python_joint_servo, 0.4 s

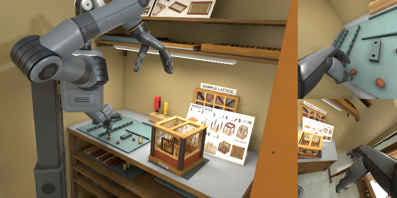R joints 98 139 -52 139 -58 82 -149, 300 -241 1441, 0 0 -100, 100 0 0, 96, tips 17 -13 122, 29 106 123, 6 107 125, -18 107 121. L joints -48 44 -26 123 -22 -82 130, 185 399 898, 0 4 -100, -6 -100 -4, 33, tips 17 -22 124, 26 -71 125, 6 -72 125, -13 -41 66. Torso joints 857. Camera 95 -1092 1588, 22 93 -29, 98 -21 6
right.servo_j([1.716, 2.420, -0.901, 2.420, -1.016, 1.424, -2.601])
right.gripper.move(0.096)
right.move_thumb(0.017, -0.013, 0.122)
right.move_index(0.029, 0.106, 0.123)
right.move_middle(0.006, 0.107, 0.125)
right.move_ring(-0.018, 0.107, 0.121)
left.servo_j([-0.835, 0.776, -0.456, 2.145, -0.380, -1.434, 2.262])
left.gripper.move(0.033)
left.move_thumb(0.017, -0.022, 0.124)
left.move_index(0.026, -0.071, 0.125)
left.move_middle(0.006, -0.072, 0.125)
left.move_ring(-0.013, -0.041, 0.066)
torso.move(0.857)

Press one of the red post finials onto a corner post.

right.servo_j([1.717, 2.422, -0.903, 2.420, -1.015, 1.424, -2.603])
right.move_index(0.029, 0.106, 0.124)
left.servo_j([-0.783, 0.734, -0.490, 2.022, -0.403, -1.378, 2.288])
left.move_thumb(0.017, -0.022, 0.123)
left.move_middle(0.006, -0.071, 0.124)
left.move_ring(-0.013, -0.040, 0.066)
